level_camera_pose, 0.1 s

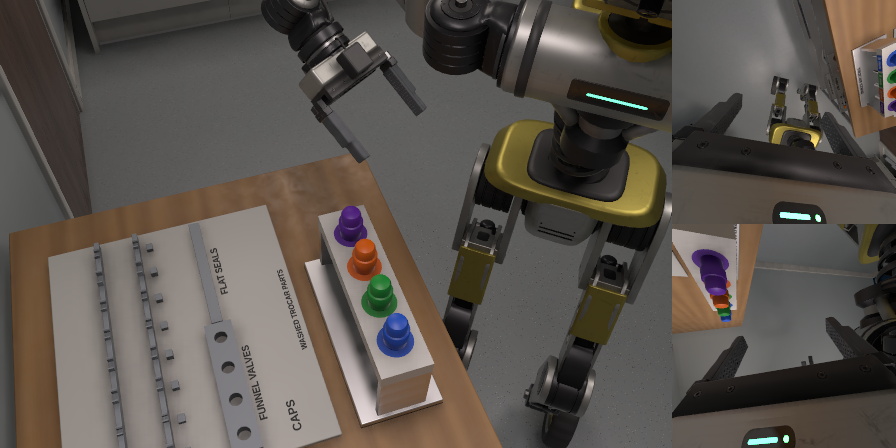R 68 650 673, 63 54 -56, 67 0 74, 110. L 414 528 418, 0 100 0, -93 0 37, 110. Base. Camera 910, 0 79 62, 100 0 0
R517662418563554444567500574110 L604632354500600500407500537110 B500500500

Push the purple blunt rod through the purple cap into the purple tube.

R517662419563553444566500575110 L603632354
